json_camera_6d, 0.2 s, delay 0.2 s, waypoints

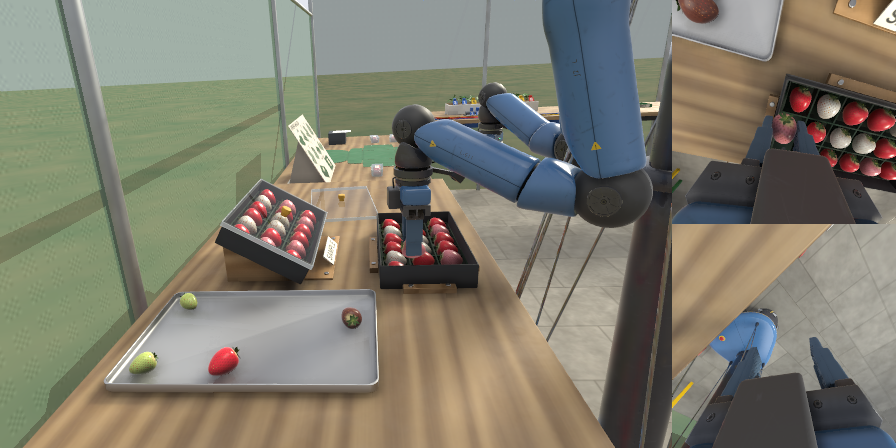R 449 -145 1325, 5 94 33, 55 -31 78, 71. L 145 40 860, 4 94 33, -1 -33 94, 32. Base. Camera 421, -5 -94 -34
{"right": {"position": [0.449, -0.145, 1.325], "rotation": [-0.833, -0.141, 0.534, 0.550, -0.308, 0.776], "gripper": 0.071}, "left": {"position": [0.145, 0.040, 0.860], "rotation": [-0.999, 0.042, 0.007, -0.008, -0.330, 0.944], "gripper": 0.032}, "base": [0.000, 0.000, 0.000]}

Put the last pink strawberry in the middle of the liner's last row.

{"right": {"position": [0.448, -0.145, 1.325], "rotation": [-0.841, -0.139, 0.523, 0.539, -0.309, 0.784], "gripper": 0.071}, "left": {"position": [0.175, 0.042, 0.880], "rotation": [-0.997, 0.031, 0.070, 0.055, -0.339, 0.939], "gripper": 0.031}, "base": [0.000, 0.000, 0.000]}
